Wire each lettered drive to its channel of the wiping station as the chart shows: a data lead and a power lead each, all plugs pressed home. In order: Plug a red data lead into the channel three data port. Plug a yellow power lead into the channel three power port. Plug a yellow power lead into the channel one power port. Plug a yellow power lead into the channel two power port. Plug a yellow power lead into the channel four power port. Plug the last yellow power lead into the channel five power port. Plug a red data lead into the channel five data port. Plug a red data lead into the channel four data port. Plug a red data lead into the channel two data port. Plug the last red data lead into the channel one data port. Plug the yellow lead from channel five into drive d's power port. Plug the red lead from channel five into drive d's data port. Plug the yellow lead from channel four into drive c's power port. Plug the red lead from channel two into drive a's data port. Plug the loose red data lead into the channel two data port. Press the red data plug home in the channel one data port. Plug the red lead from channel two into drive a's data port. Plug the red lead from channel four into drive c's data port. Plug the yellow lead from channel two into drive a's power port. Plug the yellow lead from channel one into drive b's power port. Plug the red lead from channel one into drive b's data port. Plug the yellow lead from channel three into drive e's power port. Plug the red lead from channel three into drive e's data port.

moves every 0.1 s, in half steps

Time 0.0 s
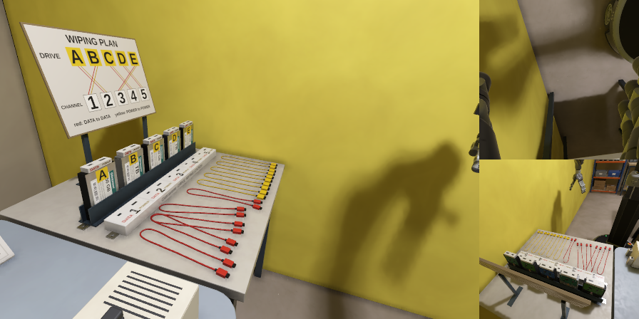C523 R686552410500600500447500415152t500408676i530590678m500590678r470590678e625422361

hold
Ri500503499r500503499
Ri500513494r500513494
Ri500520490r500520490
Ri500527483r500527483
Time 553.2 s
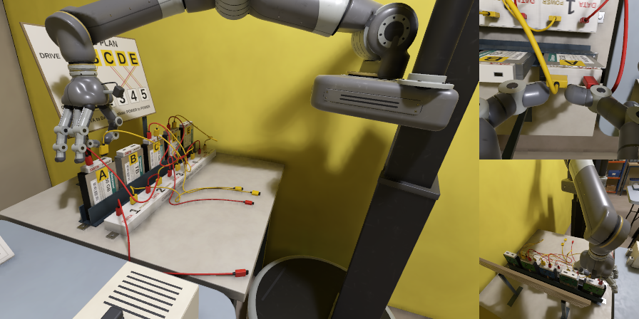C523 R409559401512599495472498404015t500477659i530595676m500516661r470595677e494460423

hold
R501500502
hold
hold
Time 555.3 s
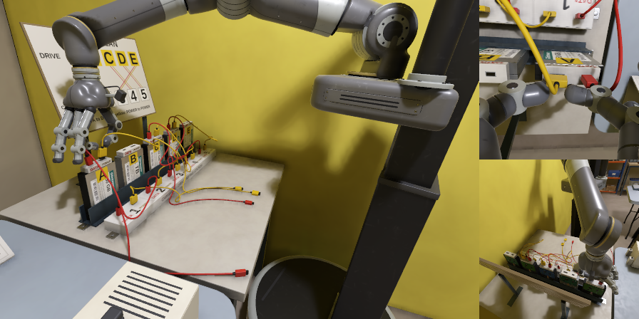C523 R408561401508599489473491404015t500477659i530595676m500516661r470595677e494459426

hold
hold
hold
hold
R499502503
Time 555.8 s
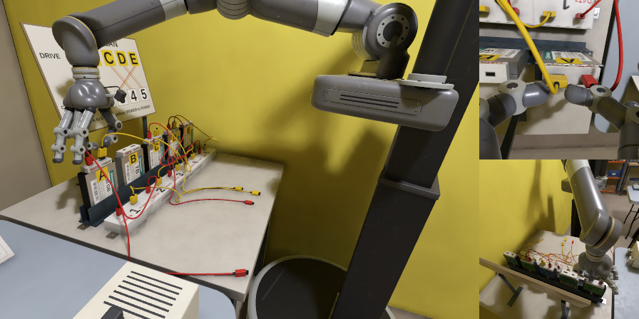C523 R408561401508599489473491404015t500477659i530595676m500516661r470595677e494459426

R500504504
R500506504
R499506503
R498506501
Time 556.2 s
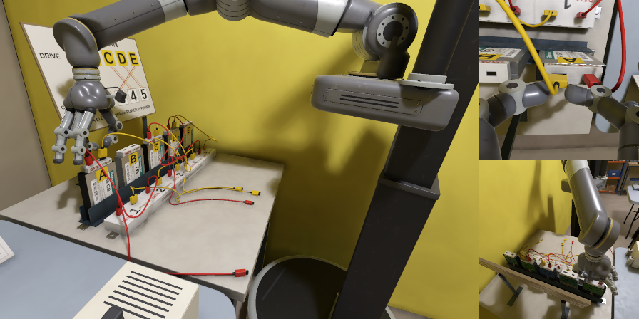C523 R408562402508599489473491404015t500477659i530595676m500516661r470595677e494460426

R498508501
R499512498
R500514496
R500516494
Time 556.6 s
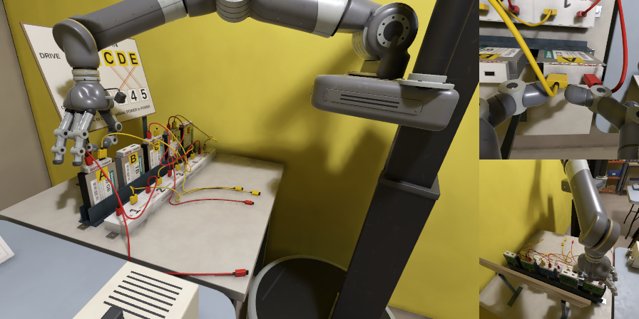C523 R408563402508599489473491404015t500477659i530595676m500516661r470595677e494461426

R502520493
R502522493
R502522495
R504522494
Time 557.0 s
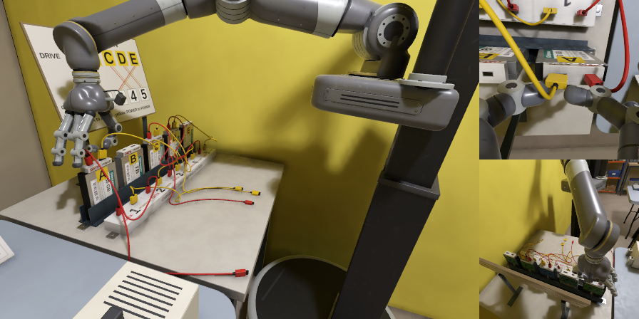C523 R408564402508599489473491404016t500476659i530595676m500515659r470595677e493462426

R503520492
hold
hold
hold
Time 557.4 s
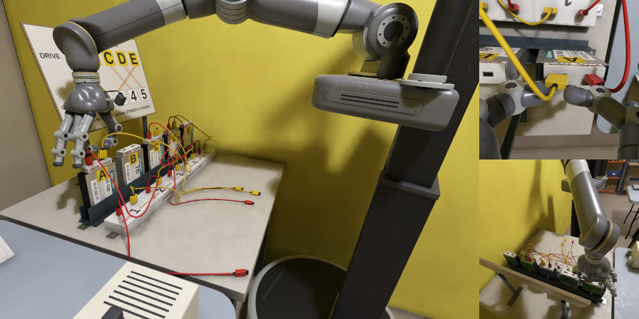C523 R408564402508599489473492404016t500476659i530595676m500515659r470595677e493462426

hold
hold
hold
hold
hold
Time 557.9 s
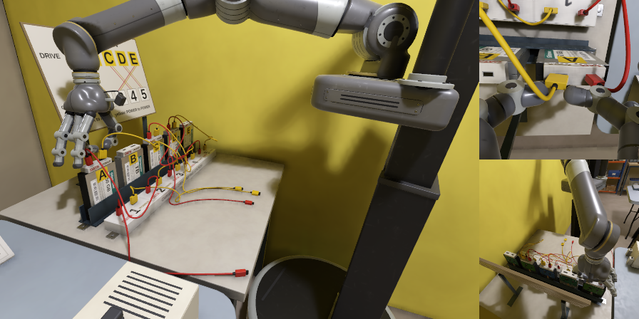C523 R408564402508599489473492404015t500476659i530595676m500515659r470595677e493462425

hold
hold
R503512490t500518491m500477488
R503506490t500521488m500472483
R503504486t500522487m500472482
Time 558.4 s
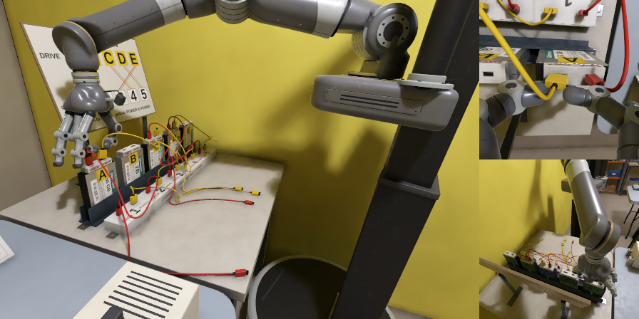C523 R408564402508599490473492404015t500476660i530595676m500514659r470595677e493462425

R502504484m500472481
R502508482m500472481
R502512482t500523486
R504518481
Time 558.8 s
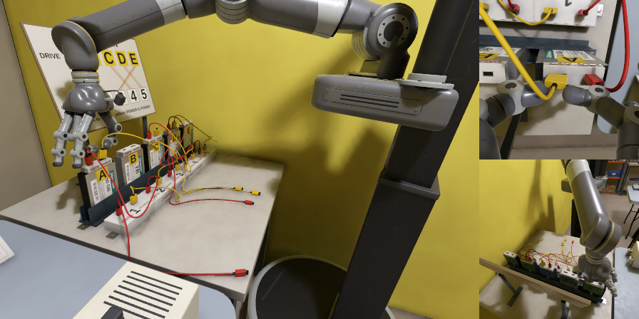C523 R408564402508599490473493404015t500476660i530595676m500514660r470595677e493462425

R504522481
R504526483
hold
R504526481
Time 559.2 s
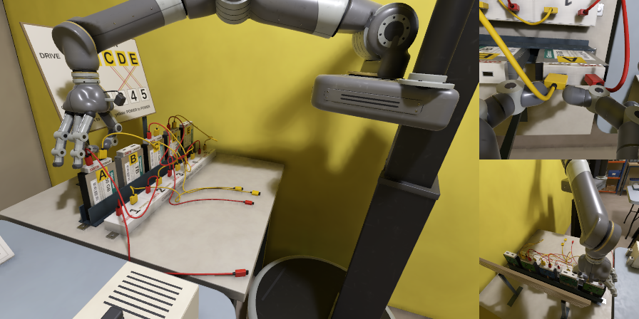C523 R408564402508599490473492404015t500475659i530595676m500514659r470595677e493462425

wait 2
R504522481
R504518481
R504512481
R503504480
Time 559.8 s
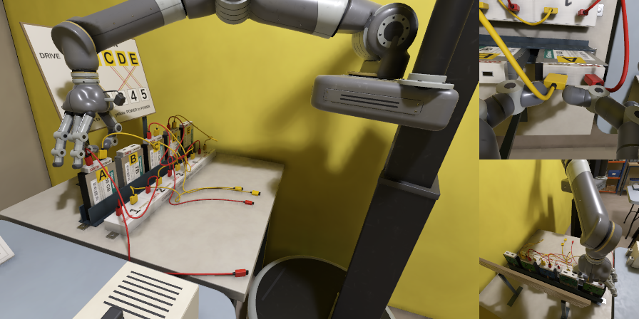C523 R408564401508599490473493404015t500475660i530595676m500513659r470595677e493462425

R501504476
R501506474
R502512473
R504522477
